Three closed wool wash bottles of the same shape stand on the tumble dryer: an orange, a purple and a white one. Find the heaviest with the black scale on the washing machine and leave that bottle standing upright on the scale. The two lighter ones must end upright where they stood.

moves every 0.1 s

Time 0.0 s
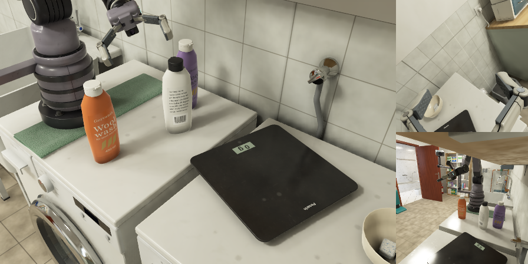C537 R475558373538529412409531471092

R500500500500500500482
R497503504502501500500
R491508511504503500500
R487512516507506499500
R485513517509510497500
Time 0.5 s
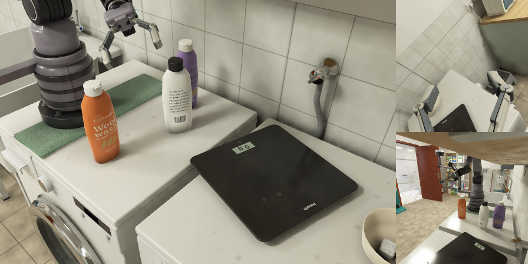C537 R471562378533535412408534480074

R486513516510513496500
R488511514510515494500
R489510513510515493500
R490509512510515493500
R491508511510515493500
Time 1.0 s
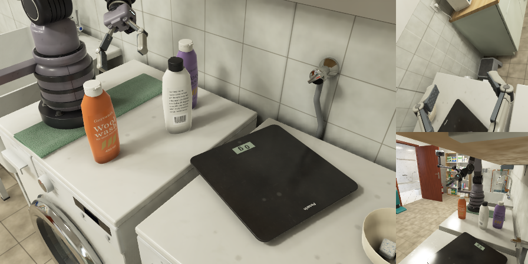C537 R465568385513550414412545513074

R491509511510515493500
R490509511509514493500
R490508511509515492500
R491508511509515492500
R492508510509515492500
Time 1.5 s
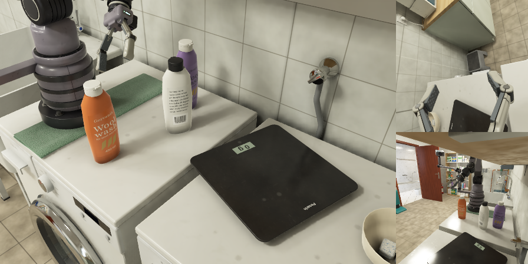C537 R459572391499564423427552545074

R492508510509515492500
R492508510509515492500
R492507510509515493500
R492507510508515493500
R492507509508515492500
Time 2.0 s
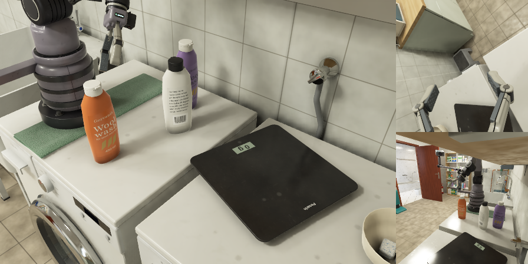C537 R455577396489577437452551571074

R492507509508515492500
R492507509508515492500
R493507509508515492500
R493507509508515492500
R493506509508515492500
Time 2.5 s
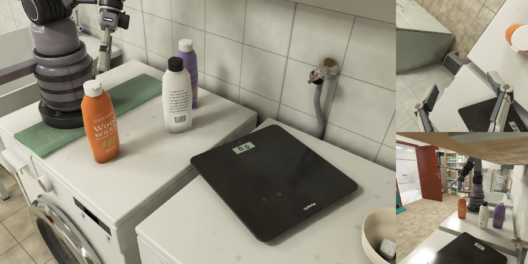C537 R451580401486588454483544588074

R493506510508515493500
R493506509508516493500
R493506509508516492500
R493505509507516492500
R493505509507516493500
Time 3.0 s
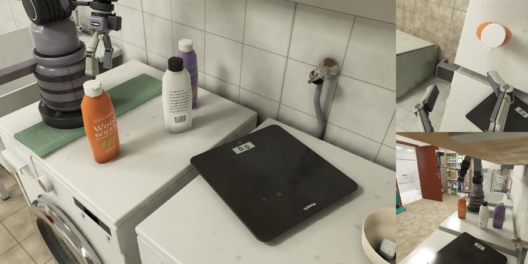C537 R447583406488595472516530594074

R493505509507516493500
R494505509507516493500
R494505509507516493500
R493505510507516494500
R492505511507516494500
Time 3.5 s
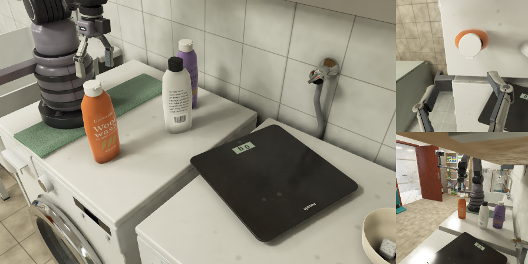C537 R443586411494599488547513587074

R490505512507516494500
R488505515507516495500
R488504516506513497500
R488504516505508499500
R491503512504504500500
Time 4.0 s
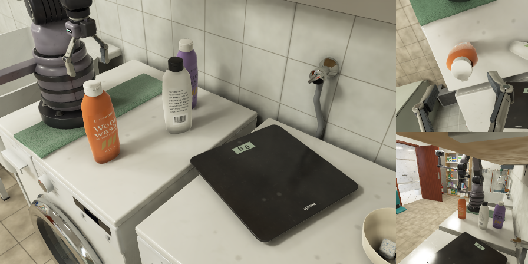C537 R436589419499600500567500575074

R496501505
hold
hold
R501507498500500500488
R502516497
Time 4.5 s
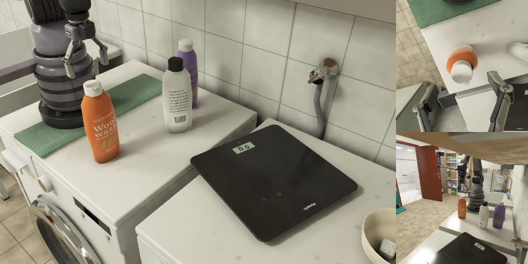C537 R436591419499600501567500574072

R502521497
R501522498
R500519499
R500513500
R500506500
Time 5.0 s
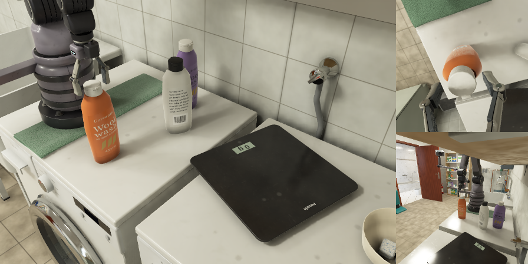C537 R436601418499600502567500574062

hold
R500500500
hold
R500500500500500500460
R500500500500500500460
R500500500500500500460
R500500500500500500460
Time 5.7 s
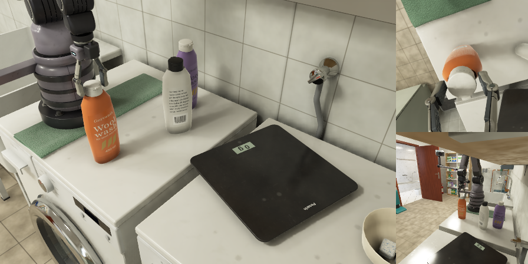C537 R436601418499600501567500574046

R500500500500500500460
R500500500500500500490
R500500500500500500490
R500500500500500500490
R500499500
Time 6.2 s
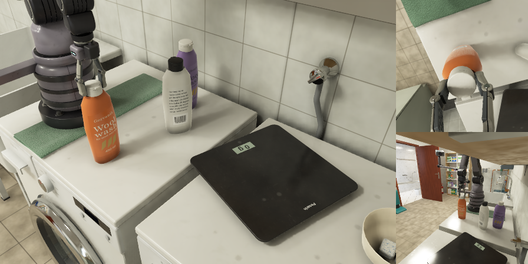C537 R436601418499600501567500574040

R500495500
R500490500
R500484500
R500480500
R500485500
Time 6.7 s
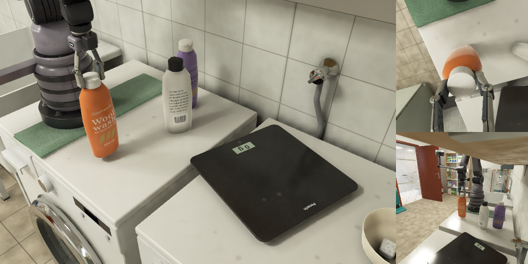C537 R436595419499600502567500574040

hold
hold
hold
R507496497
R514493494
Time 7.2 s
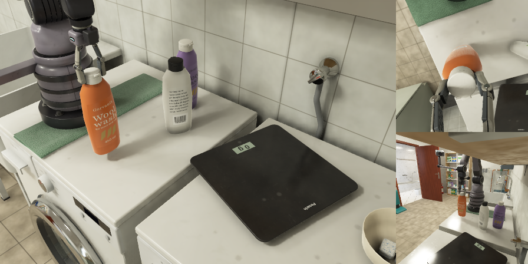C537 R439592418499600501567500574040

R523492491
R533492488
R541494485499499500500
R546496482
R548498482500499500500
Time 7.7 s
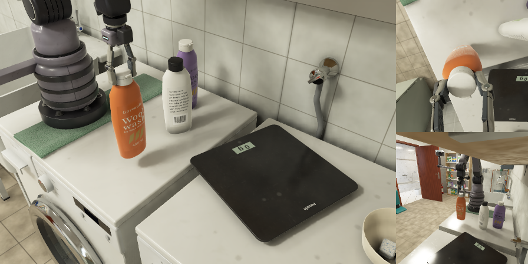C537 R460589411498600501566500575040

R548499482500499500500
R548500482
R548500482500499499500
R548499482500498499500
R548499481
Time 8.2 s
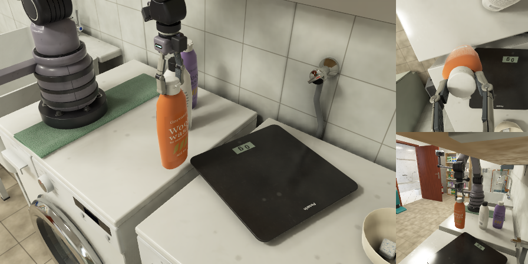C537 R487589401499600502564500577040

R548500482499499500500
R549500483499499500500
R550499485
R550499488500498499500
R549499493
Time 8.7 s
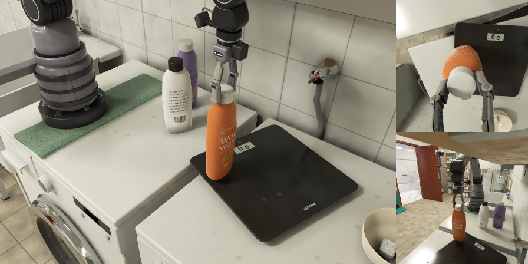C537 R514589394498600502562500578040

R548499500
R541500506
R533503509
R521508506
R510512503
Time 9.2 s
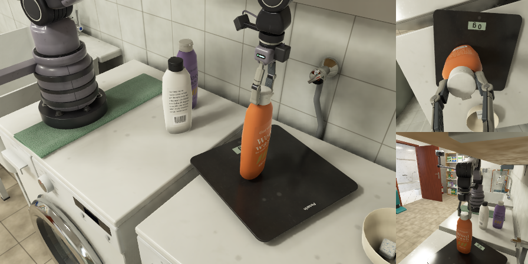C537 R531592398499600501562500578040

R504511501
R501508501
R500504500
hold
hold
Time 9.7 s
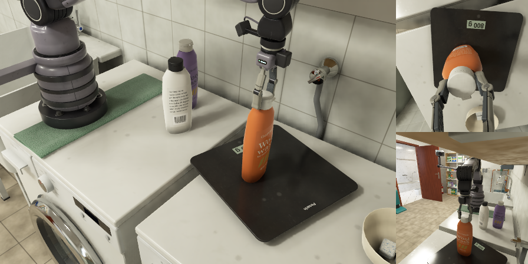C537 R532594398499600501562500578040

hold
R500504501500500500520
hold
hold
hold
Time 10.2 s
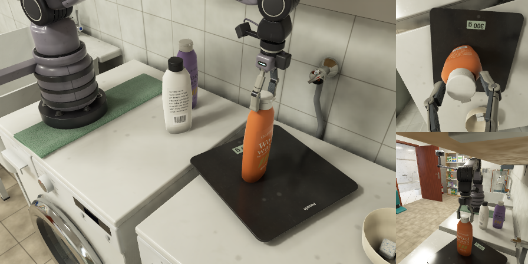C537 R532596398499600501562500578058

hold
hold
R500498499
R500497499
R499497500
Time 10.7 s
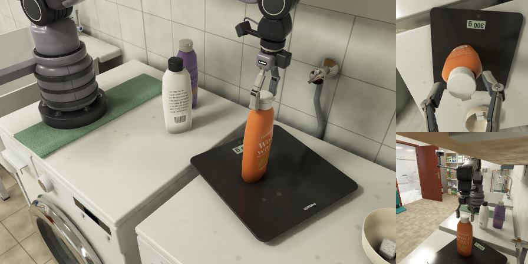C537 R532595398499600501562500578060

hold
hold
hold
R501500500500500500460
R501500500500500500460
R500500500500500501460
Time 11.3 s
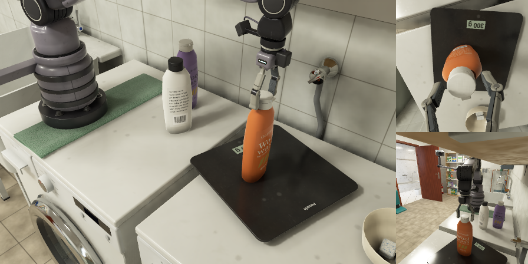C537 R532594398499600501562500578056

R499500500500500501460
R500500500500500500460
R500500500500500499460
hold
R500500500500500500500
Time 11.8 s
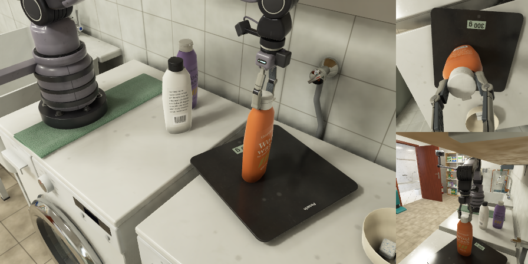C537 R532594398499600501562500578040

R500498500
R500493500
R500486500
R500480500
R501481500
